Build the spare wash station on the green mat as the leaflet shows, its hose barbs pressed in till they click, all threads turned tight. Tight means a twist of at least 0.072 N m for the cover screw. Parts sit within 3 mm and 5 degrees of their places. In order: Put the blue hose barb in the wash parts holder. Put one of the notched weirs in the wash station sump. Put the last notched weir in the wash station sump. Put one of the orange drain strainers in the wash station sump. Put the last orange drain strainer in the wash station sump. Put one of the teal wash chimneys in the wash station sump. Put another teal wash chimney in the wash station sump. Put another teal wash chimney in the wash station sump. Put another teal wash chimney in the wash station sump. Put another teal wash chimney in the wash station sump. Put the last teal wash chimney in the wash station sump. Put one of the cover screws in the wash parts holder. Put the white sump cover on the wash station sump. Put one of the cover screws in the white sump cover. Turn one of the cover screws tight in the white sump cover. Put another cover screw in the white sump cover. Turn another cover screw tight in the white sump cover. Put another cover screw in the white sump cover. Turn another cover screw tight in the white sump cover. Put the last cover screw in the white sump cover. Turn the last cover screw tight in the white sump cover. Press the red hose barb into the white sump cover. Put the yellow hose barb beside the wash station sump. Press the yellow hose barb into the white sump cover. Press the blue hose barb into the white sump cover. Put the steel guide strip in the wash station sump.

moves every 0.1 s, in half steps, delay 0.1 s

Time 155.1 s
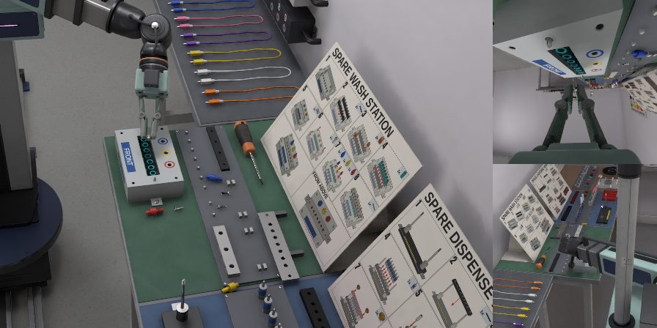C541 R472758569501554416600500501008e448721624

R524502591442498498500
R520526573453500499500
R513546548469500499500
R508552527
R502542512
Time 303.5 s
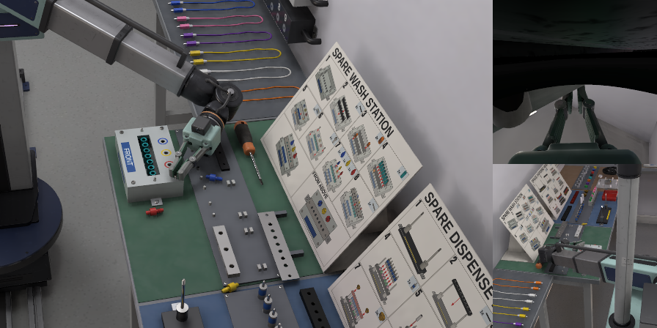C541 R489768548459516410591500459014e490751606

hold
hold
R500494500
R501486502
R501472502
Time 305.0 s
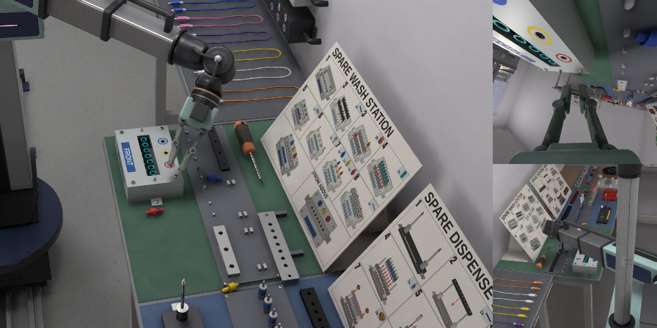C541 R489761547469566432594530486014e484722597

R499506498599444495500
R500506497595440488500
R500504497589440483500
R500502497575446478500
R502500499556458481500
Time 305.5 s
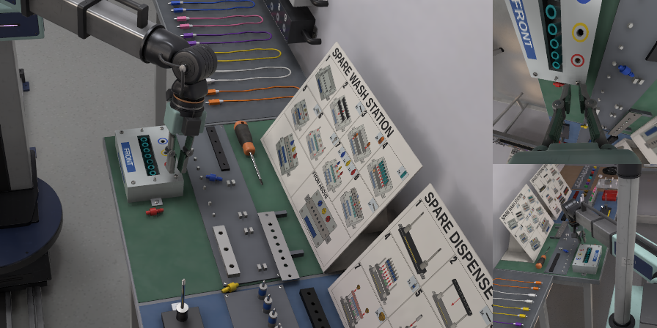C541 R488762546491597480590517541014e473706573

R500500500537472486500
hold
R500500500507494497500
hold
hold
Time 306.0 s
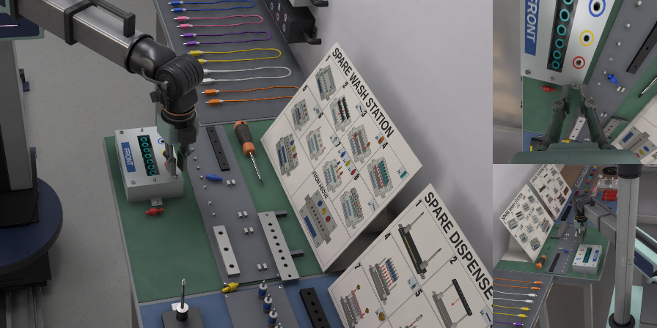C541 R488762546500600500583500556014e468704561

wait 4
R500516500
R499528498
R499532498
R502526499
R500516500
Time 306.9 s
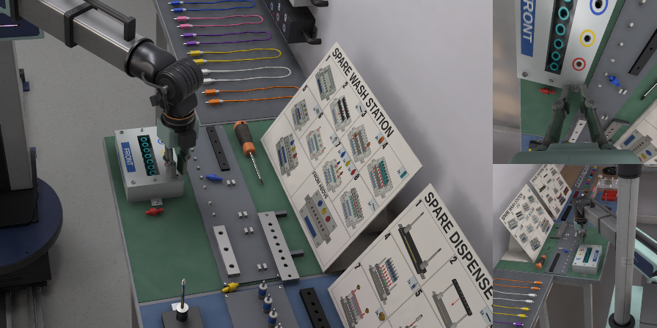C541 R488765546500600500583500556014e468707561

hold
hold
R500500500500500500486
hold
hold
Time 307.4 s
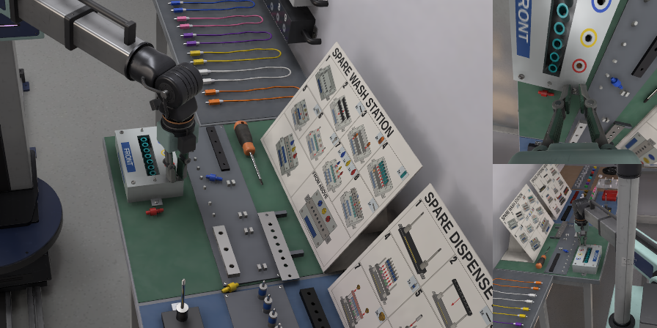C541 R488767546500600500583500556014e468709561

hold
hold
hold
hold
hold
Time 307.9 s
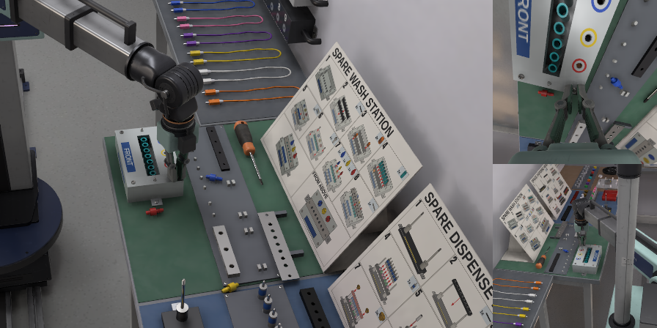C541 R488767546500600500583500556008e468709561

R500500500500548500500
R500500500500598500500
R500500500500636500500
R500500500500650500500
R500500500500654500500
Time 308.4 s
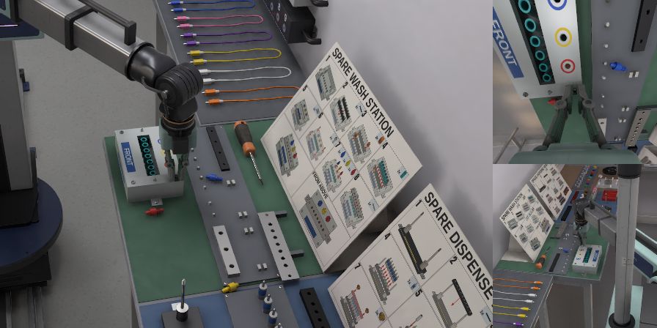C541 R488767546500600500600500509008e468709561

R500500500500656500500
R500500500500658500500
R500500500500658500500
R500500500500658500500
R500500500500656500500
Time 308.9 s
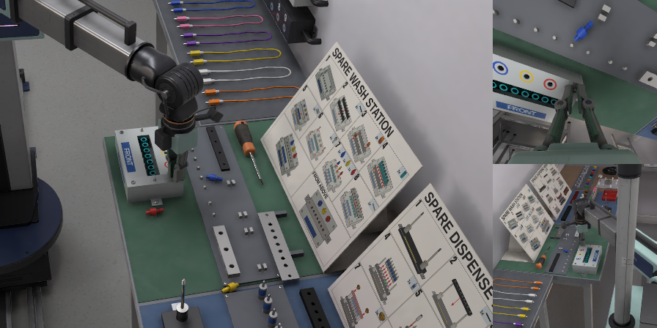C541 R488767546500600500554500416008e468709560

R500500500500656500500
R500500500500656500500
R500500500500658500500
R500500500500658500500
R500500500500658500500
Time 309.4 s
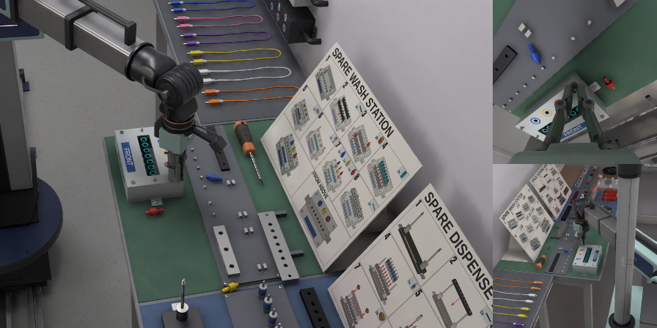C541 R488767546500600500451500413008e468709560

R500500500500656500500
R500500500500656500500
R500500500500656500500
R500500500500658500500
R500500500500658500500
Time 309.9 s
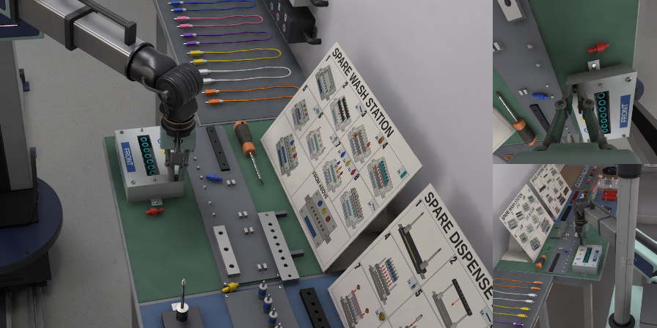C541 R488767546500600500400500503008e468709560

R500500500500658500500
R500500500500656500500
R500500500500656500500
R500500500500656500500
R500500500500656500500
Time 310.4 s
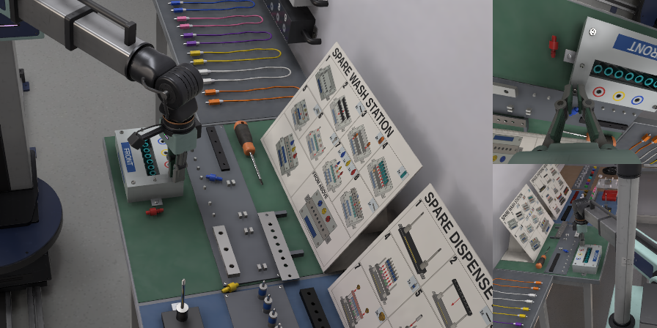C541 R488768546500600500457500590008e468709560

R500500500500650500510
R500500500500610500506
hold
hold
hold
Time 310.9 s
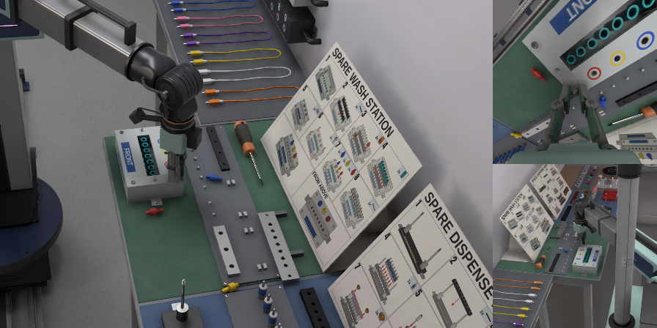C541 R488767546500600500534500594014e468709560

hold
hold
hold
R500500500500454500500
R500500500500410500500
R500500500500372500500
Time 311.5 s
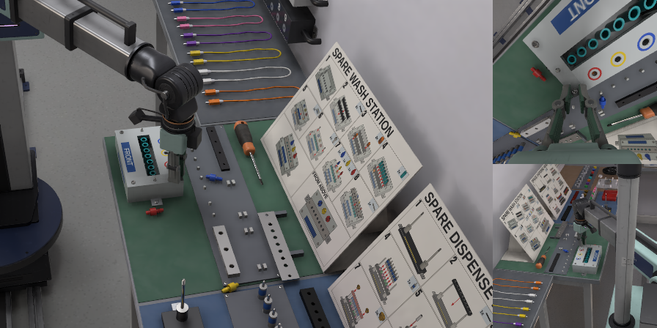C541 R488768546500600500525500597014e468709560

R500500500500358500500
R500500500500354500500
R500500500500352500500
R500500500500352500500
R500500500500352500500
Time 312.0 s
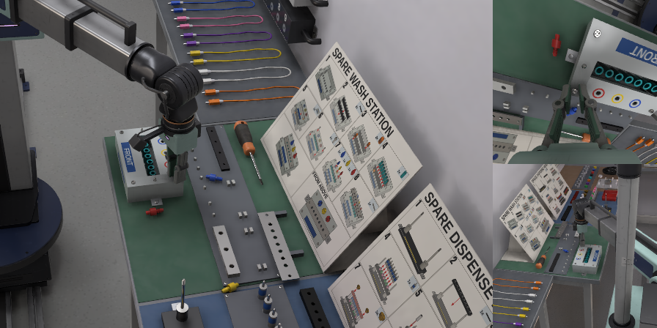C541 R488768546500600500433500575014e468709560

R500500500500352500500
R500500500500352500500
R500500500500352500500
R500500500500352500500
R500498500500352500500
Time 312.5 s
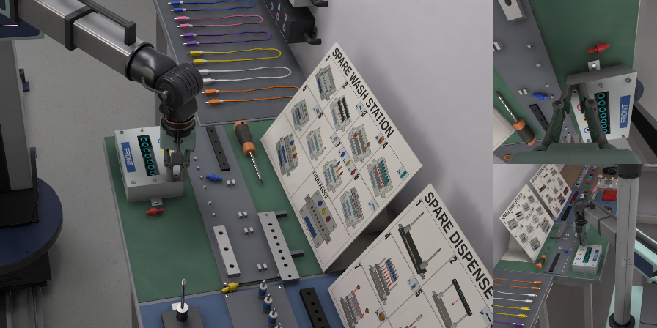C541 R488768546500600500402500481014e468709560

R500498500500352500500
R500500500500352500500
R500500500500354500500
R500500500500354500500
R500500500500352500500
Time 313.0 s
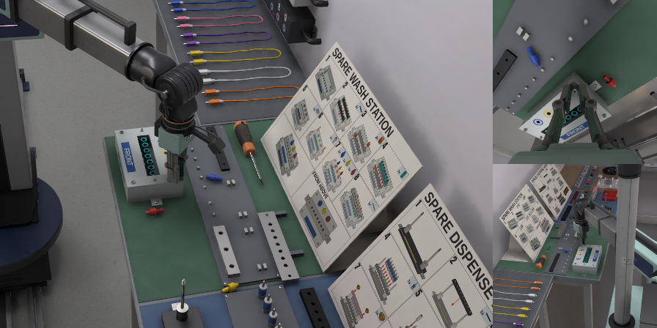C541 R488767546500600500465500406014e468709560

R500500500500352500500
R500500500500352500500
R500500500500352500500
R500500500500352500500
R500500500500352500500
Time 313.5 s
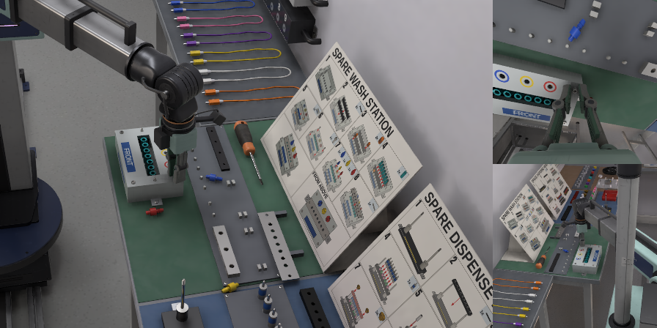C541 R488767546500600500562500422014e468709560

R500500500500352500500
R500500500500352500500
R500500500500360500500
R500500500500398500500
R500500500500442500500
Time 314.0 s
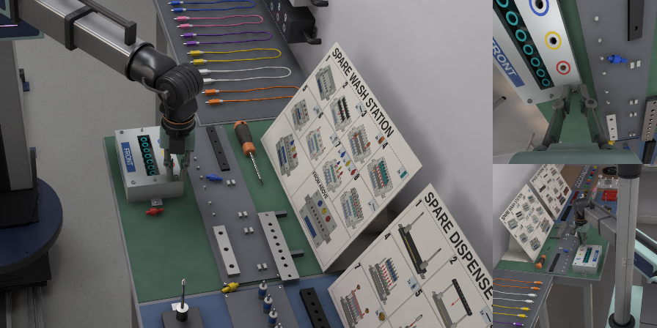C541 R488767546500600500599500511014e468709560

hold
R500500500500494500486
hold
hold
hold
